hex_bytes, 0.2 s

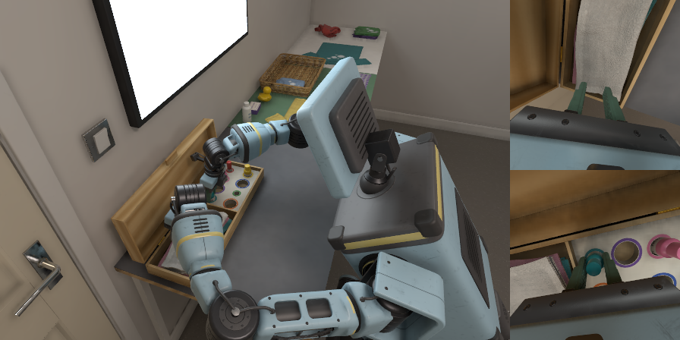R -176 853 879, -19 98 6, 35 1 94, 29. L -217 783 607, -23 97 9, 91 25 -33, 31. Base. Camera 899, -1 64 77, 100 2 0

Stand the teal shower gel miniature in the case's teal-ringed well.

8057F78008008008009AC800800800800800800B84800800800
